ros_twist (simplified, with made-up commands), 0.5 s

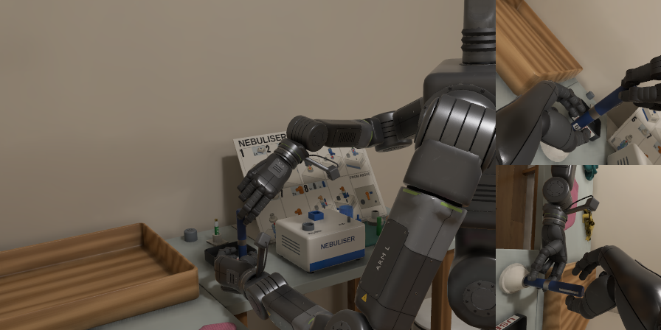R 460 -64 172, 64 7 -77, -10 99 0, 34, tips 15 22 124, 24 72 125, 6 72 125, -10 40 66, -22 39 60. L 478 -56 75, 16 -98 -10, -99 -16 -1, 27, tips 15 -26 124, 23 -68 126, 6 -67 125, -10 -40 64, -22 -40 56. Base. Camera -38 1088 600, 38 -89 -25, -92 -38 -5

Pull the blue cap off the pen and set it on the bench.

right_twist: {linear: {x: 0.000, y: 0.000, z: 0.000}, angular: {x: 0.00, y: 0.00, z: 0.00}}
right_gripper: {position: 0.034}
right_thumb: {thumb_x: 0.000, thumb_y: 0.000, thumb_z: 0.000}
right_index: {index_x: 0.000, index_y: 0.000, index_z: 0.000}
right_middle: {middle_x: 0.000, middle_y: 0.000, middle_z: 0.000}
right_ring: {ring_x: 0.000, ring_y: 0.000, ring_z: 0.000}
right_little: {little_x: 0.000, little_y: 0.000, little_z: 0.000}
left_twist: {linear: {x: 0.001, y: -0.001, z: 0.000}, angular: {x: 0.00, y: 0.02, z: 0.00}}
left_gripper: {position: 0.017}
left_thumb: {thumb_x: 0.000, thumb_y: -0.011, thumb_z: 0.000}
left_index: {index_x: 0.000, index_y: 0.012, index_z: 0.000}
left_middle: {middle_x: 0.000, middle_y: 0.009, middle_z: 0.001}
left_ring: {ring_x: 0.000, ring_y: 0.000, ring_z: 0.002}
left_little: {little_x: 0.001, little_y: 0.002, little_z: 0.005}
cmd_vel: {linear: {x: 0.000, y: 0.000}, angular: {z: 0.000}}
